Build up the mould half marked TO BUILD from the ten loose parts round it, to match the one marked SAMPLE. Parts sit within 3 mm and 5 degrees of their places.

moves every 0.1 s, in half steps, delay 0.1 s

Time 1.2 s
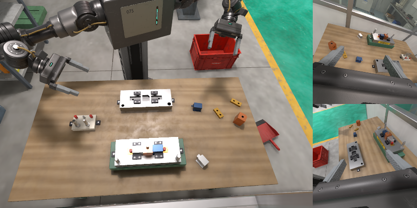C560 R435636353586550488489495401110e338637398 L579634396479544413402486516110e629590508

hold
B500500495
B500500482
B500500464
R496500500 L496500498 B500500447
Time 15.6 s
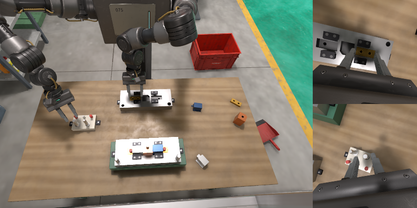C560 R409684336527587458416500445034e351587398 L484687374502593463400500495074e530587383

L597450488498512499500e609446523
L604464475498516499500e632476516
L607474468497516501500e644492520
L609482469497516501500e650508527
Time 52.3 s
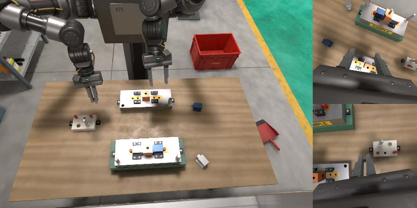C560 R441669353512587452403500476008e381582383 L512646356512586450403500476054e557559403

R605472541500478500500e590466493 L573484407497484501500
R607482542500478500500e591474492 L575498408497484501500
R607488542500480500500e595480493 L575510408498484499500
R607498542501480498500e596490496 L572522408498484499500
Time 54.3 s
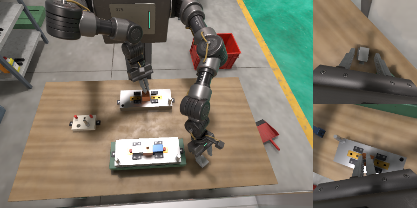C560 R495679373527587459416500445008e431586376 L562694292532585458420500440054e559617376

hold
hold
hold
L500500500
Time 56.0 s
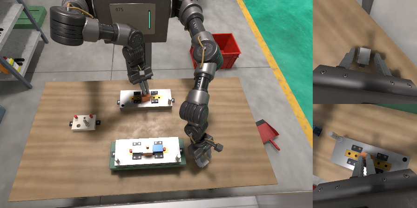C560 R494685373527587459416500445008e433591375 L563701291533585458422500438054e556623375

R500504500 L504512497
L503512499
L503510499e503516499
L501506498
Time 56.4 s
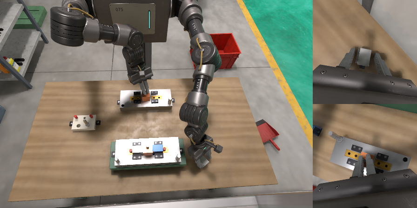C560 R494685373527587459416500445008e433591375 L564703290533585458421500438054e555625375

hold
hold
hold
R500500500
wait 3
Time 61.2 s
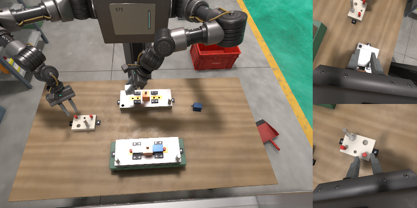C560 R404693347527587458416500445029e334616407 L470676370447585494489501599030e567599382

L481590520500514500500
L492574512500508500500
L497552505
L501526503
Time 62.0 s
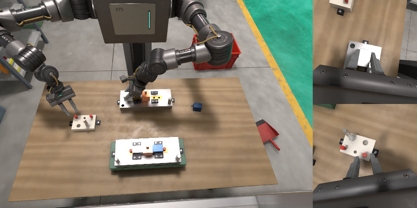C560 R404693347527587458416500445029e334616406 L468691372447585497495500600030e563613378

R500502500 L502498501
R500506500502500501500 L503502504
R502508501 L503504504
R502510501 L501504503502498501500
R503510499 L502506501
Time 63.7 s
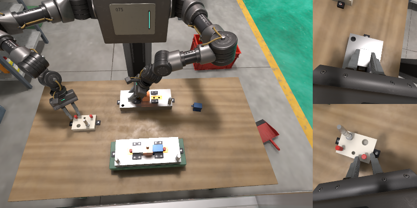C560 R405700345527587459416500445029e336618404 L473693373447584497494500600030e569614379

L512498504
L512498504
L513498502
L513498502
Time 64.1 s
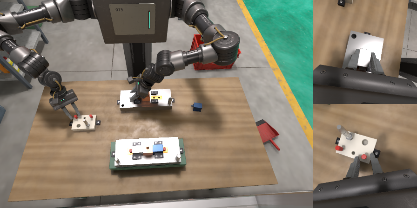C560 R405700345527587459416500445029e336618404 L475693373447584497494500600030e571614380

L513498502500500500500
L512498504
L512498504
L512498504
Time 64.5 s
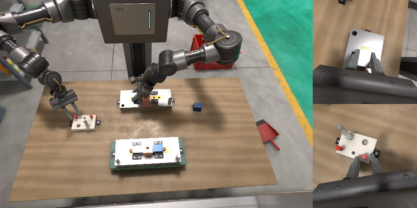C560 R405700345527587459416500445029e336618404 L478693373447584497494500600030e574614381

L513498502
L513498502
L513498502
L510498503
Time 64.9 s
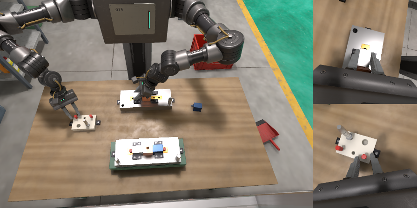C560 R405699346527587459416500445029e336618404 L480693373447584497494500600030e576614381

hold
L504498502
hold
hold
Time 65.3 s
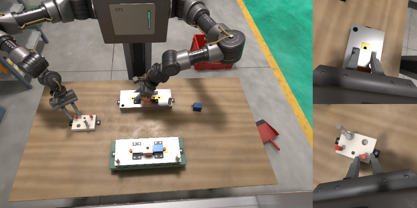C560 R405700345527587459416500445029e336618404 L481693373446584497494500600030e576614382

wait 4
L502498501
hold
hold
hold
R502498501500500500471 L502500501500500500511
hold
hold
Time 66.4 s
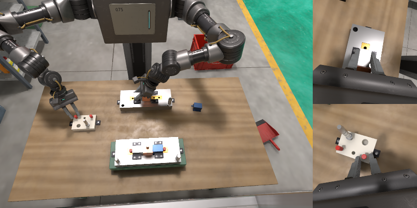C560 R405699346527587459416500445013e336618404 L481693373447584497494500600038e576614382

hold
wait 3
R499500502
hold
hold
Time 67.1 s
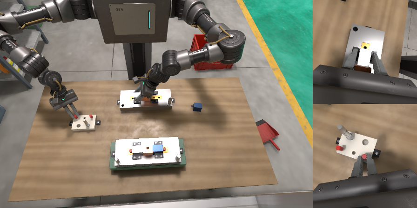C560 R405699346527587459416500445012e336618404 L481693373446584497494500600041e576614382

R500486500 L508476502
R500472500 L519454503500500500513
R502456501 L542438501
R511450505499496502500 L568438498499502497500
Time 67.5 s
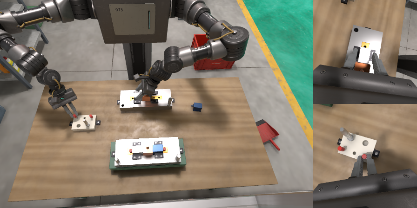C560 R405693346527587459416500445012e336616405 L486685373447585497494500600054e581609384

R544450519500484500500 L593450492501506494500
R580458533500470500500 L606470492502508492500e572468553
R604468542500456500500 L614486490502508492500e573478556
R613476547500446500500 L616492490500508491500e570486557
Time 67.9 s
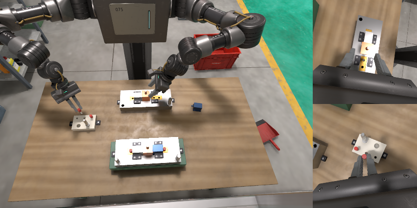C560 R418686351534587464428499431012e340610400 L505679372450587499498500600054e595602395

R615484552500440500500 L616498490500508491500e562492555
R615488552503438499500 L616502490500508491500e554494553
R612490553503440499500 L614506490500508491500e547494550
R613492551501440498500 L614510490501508489500
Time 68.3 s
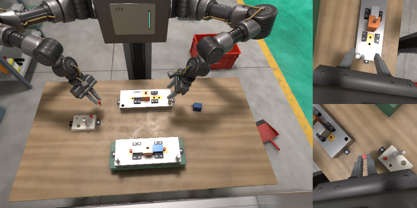C560 R444683362546587484467500406012e352607389 L531679369456590502505500600054e608601406

R613494551500440500500e588486443 L617514489501508489500
R609498550500444500500e591486447 L613518489500508491500
R604504542500456500500e594494450 L613524489500508491500
R594516535501472498500e590508458 L609532491500508491500
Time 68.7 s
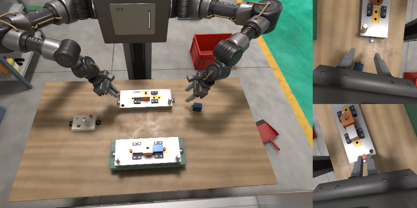C560 R464683370548588500500500400012e371605377 L551682367461592504510500600054e614602413

R568526520501488498500 L591542492499506493500
R542530510 L570550494
R519520503 L538552496
L510544498
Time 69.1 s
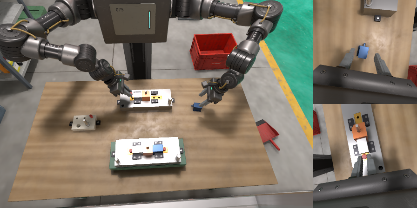C560 R474688373549587503505500400012e381608372 L566692365463593505512500599054e617606416

L497526501
R497500501 L497508501499500497500
hold
hold
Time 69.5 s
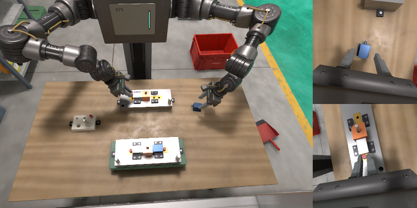C560 R474688373549587503505500400012e381608372 L566695365464593504512500599054e617608415

hold
R502502501500498500500 L498502499
R502504501 L498506499
R502508501 L496510498
R502510501498500499500 L498512499500502500500
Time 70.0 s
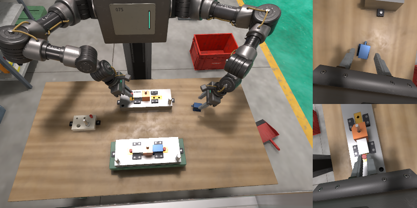C560 R474689373549587503506500400012e382609372 L566696365464593505512500599054e617608414

R502510501 L498512499
R499510502 L498510499
R499510502 L496510500
R498510499 L497510501
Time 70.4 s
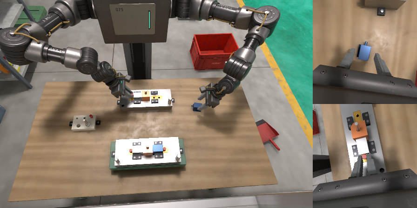C560 R475692373549587502506500400012e382611372 L565699365464593505513500599054e616610413

R500510500 L497512501
R500510500 L498510499
R500510500 L497510501
R498510499 L497510501
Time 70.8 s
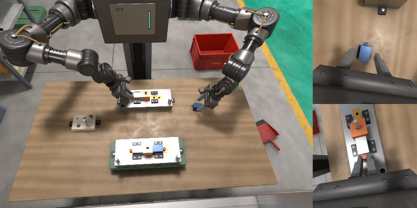C560 R475694373549587502506500400012e382613371 L565701365464593505513500599054e616611413

R498512499 L497512501
R500512500 L497510501
R500510500 L497510501
R499510502 L497512501
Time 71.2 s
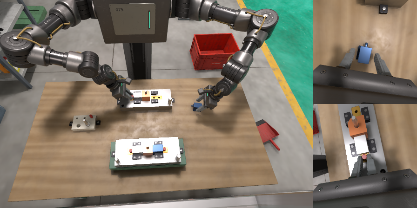C560 R475696373549587503506500400012e382614371 L564703365464593505513500599054e616612412

R499508502 L498510499
hold
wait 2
R498500499500500500512 L500500500500500500460
L500500500500500500460
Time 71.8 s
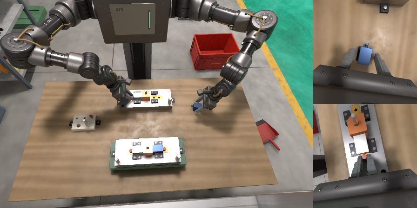C560 R475697373549587502506499400012e382615371 L564704365464593505513500599054e616613412

L499498502500500500460
R500500500 L499498502500500500462
hold
hold
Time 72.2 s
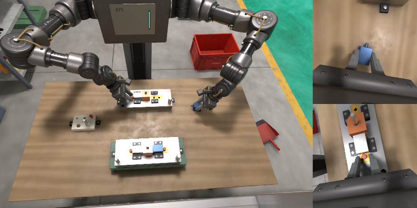C560 R475697373549587502506500400024e382615371 L564704365464593505513500599030e616613412

hold
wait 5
R493476501 L497476505
R482454496500502500506 L488456514
R457442479500514500500 L464446536500496500500e513468524
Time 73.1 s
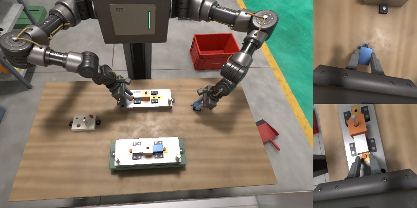C560 R472691372549587502504500400030e380612372 L563699367464593505513500599030e617611413

R434448463500530500500 L440452558500492500500
R418458449500544500500e425468539 L420456563500490500500
R413470441500552500500e429476541 L405462556502488501500
R413478437500558500500e433482541 L396466543502488501500
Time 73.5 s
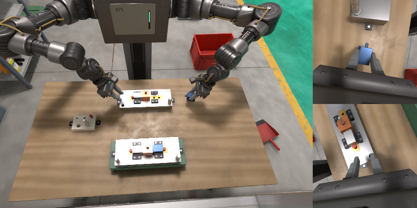C560 R456683362548587486473500404030e366606380 L546691379465593502505500600030e617606415

R413482437500558500500e438490539 L395470528502488501500
R411482436500558500500e446490538 L390472510499488502500
R410484438500558500500e454490535 L391476495499488502500
R410486438500558500500e463492531 L402488476500490500500
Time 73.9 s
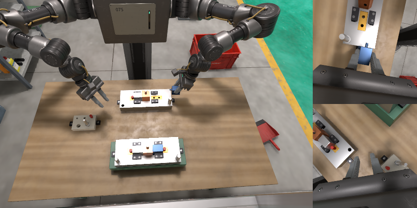C560 R438680350539587469437500422030e355604388 L525687380464593499497500600030e606602404

R410488438500556500500e469494527 L422502464502494501500
R417498439500546500500e471500523 L452520470
R428508442497534501500 L481530484499498502500
R455522460497518501500 L500522496
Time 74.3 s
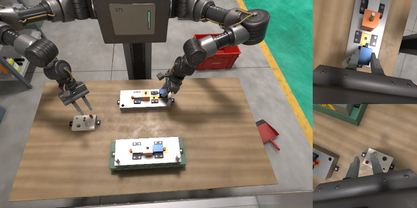C560 R423680339529587459418500442030e349604393 L516690375464593498495500600030e596603395

R484530479
R497524492 L502498501
R501510498500500500500
hold
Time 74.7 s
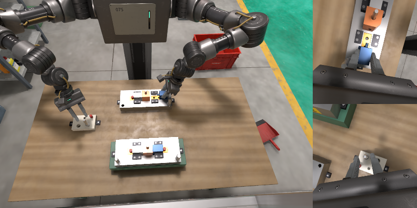C560 R420684336528586458417500445030e348607392 L516692375464593498494500600030e596604394

hold
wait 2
R500500500
R500504500 L500502500
R503508499 L500504500
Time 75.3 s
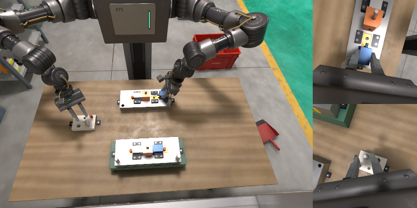C560 R421684336528587458417500445030e348608392 L516692375464593498494500600030e596605394

R503512499 L499506502
R503512499 L499506502
R501510498 L499508502
R501510498 L498508499
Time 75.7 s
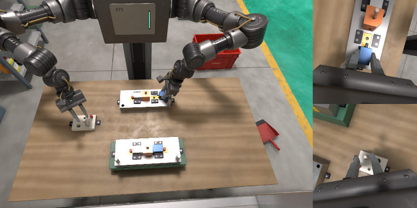C560 R421687336528587458417500445030e349609391 L516693375464593498494500600030e596606394

R501510498 L494504499
R501512498 L491500500
R502512496 L488500501
R501512498 L488500501
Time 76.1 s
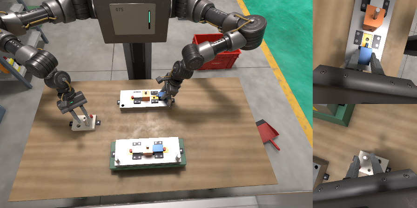C560 R421689335528587458417500445030e349611391 L515694375464593498494500600030e594606393

R503510499 L487500498
R503510499 L489500499
R502510496 L489500499
R502512496 L488500501
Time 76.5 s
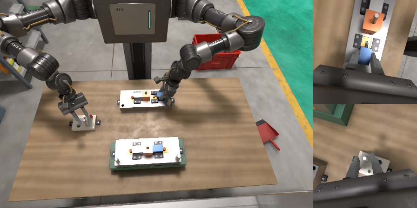C560 R422691335528587458417500445030e350612390 L512694375464593498494500600030e592606391

R501512498 L487500500
R501510498 L487500500
R501510498 L487500498
R504512497 L487500498
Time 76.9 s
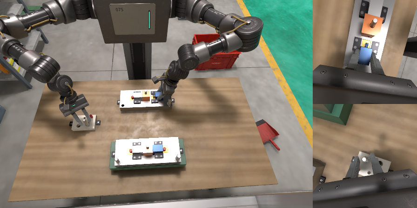C560 R422693334528587458417500445030e350613389 L510694375464593498494500600030e590606390

R503512499 L489500499
R501510498 L488500501
L487500500
R500502500 L487500500
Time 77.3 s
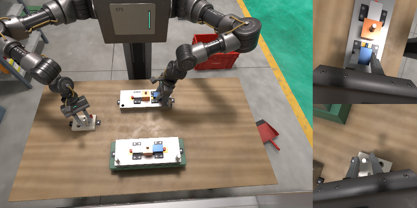C560 R422696334528587458417500445030e351615389 L508694375464593498494500600030e588606389

L489500499
L489500499
L489500499
L487500500
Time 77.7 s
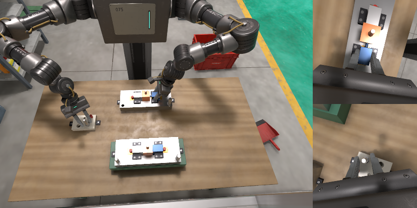C560 R422696334528587458417500445030e351615389 L505694375464593498494500600030e586606388

L487500500
L489500499
L494500499
hold
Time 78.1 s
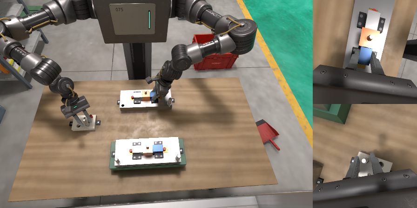C560 R422696334528587458417500445030e351615389 L503694375464593498494500600030e584607387

hold
L500498500
hold
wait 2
R500498500499500502470 L500500500500500500512
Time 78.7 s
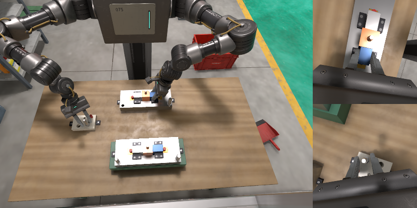C560 R422696334528587458417500445030e351615389 L503694375464593498494500600030e585607387

hold
R500500500
hold
hold
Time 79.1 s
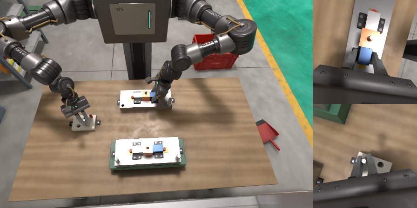C560 R422696334527587458417499445013e351615388 L503694375464593498494500600042e584607387

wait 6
L500502500
hold
hold
hold
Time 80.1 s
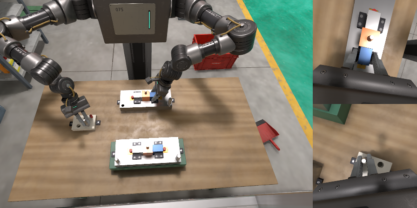C560 R422696334527587458417499445013e351615388 L503695375464593498494500600042e584607387

R500488500 L502480501
R500476500 L506460501
R500460500 L511434501
R504454504 L513422504
R527452518 L516418503
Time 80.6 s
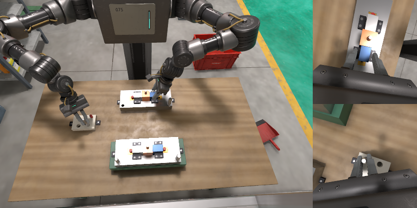C560 R422691334527587458417500445013e351611389 L505685375464593498494500600042e587599390

R552454535 L514426503
R574462548 L513442500e510456525
R586472556 L509458500
R591480560500502500500e582458460 L504478500
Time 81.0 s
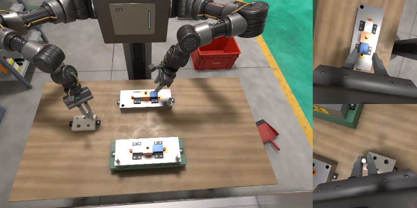C560 R433682341527586458417499445013e360604384 L507672375464593498494500600042e590590395

R592482563e593456461
R592486563e603456464
R591490560e610462467
R583502554e608476471
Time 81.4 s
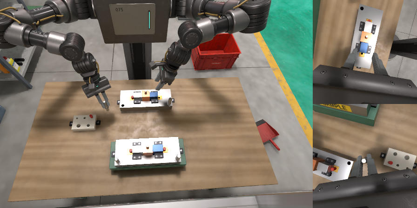C560 R452679353527586457416499446013e380595376 L508670375464593498494500600042e590590396

R566514546e594490477
R541528529e563508482
R516534512e529522486
R501524503e506520492
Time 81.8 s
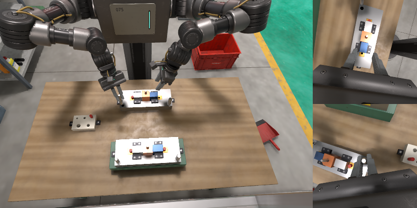C560 R464683361527587458416499446013e394596372 L508670375464593498494500600042e590590396

Re499508497
R498500499 L499498502
hold
hold
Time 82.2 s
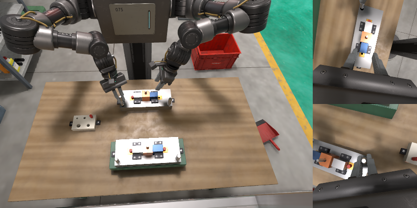C560 R464685361527587458416499446013e394598372 L508670375464593498494500600042e590590396

hold
hold
L500500500
R500498500
hold
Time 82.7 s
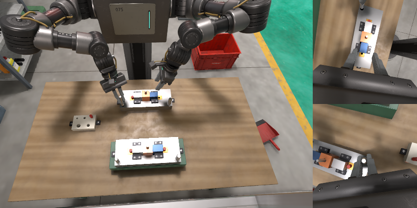C560 R464685360527587458416499446013e394597372 L508670375464593498494500600042e590590396

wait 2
R500502500
R500506500
R502510501
R500510500
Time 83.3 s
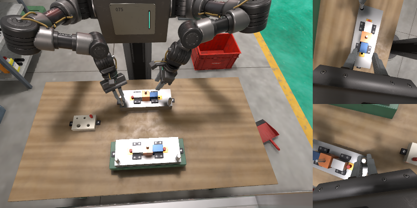C560 R464686360527586458416499446013e394599371 L508670375464593498494500600042e590590396

R499510502
R499510502
R499512502
R500512500
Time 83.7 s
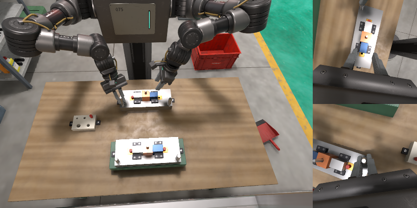C560 R464688361527587458416499446013e394601371 L508670375464593498494500600042e590590396

R501510498
R500510500
R500510500
R500510500
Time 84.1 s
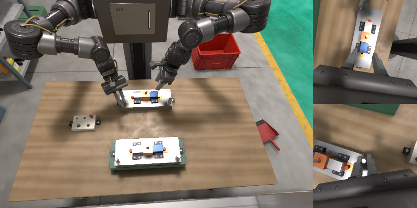C560 R464691361527587458416499446013e394603370 L508670375464593498494500600042e590590396

R500510500
R500510500
R500510500
R500510500
